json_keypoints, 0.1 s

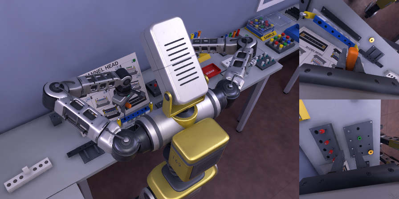R 407 -288 172, 0 0 -100, -100 -3 0, 27. L 345 68 198, 0 0 -100, -44 90 0, 15. Base. Camera -383 428 1216, 54 -37 -76, -53 -84 3
{"right": {"points": [407.7, -288.6, 292.2, 431.0, -287.5, 172.1, 383.7, -289.1, 172.2]}, "left": {"points": [345.0, 68.3, 317.9, 337.4, 83.8, 197.9, 352.8, 52.3, 198.0]}, "base": [0.0, 0.0, 0.000]}

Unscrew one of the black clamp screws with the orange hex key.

{"right": {"points": [407.6, -288.7, 292.0, 430.9, -287.6, 171.9, 383.6, -289.2, 172.1]}, "left": {"points": [344.1, 69.3, 317.8, 344.7, 79.1, 197.8, 343.7, 59.1, 197.9]}, "base": [0.1, 0.0, 0.000]}
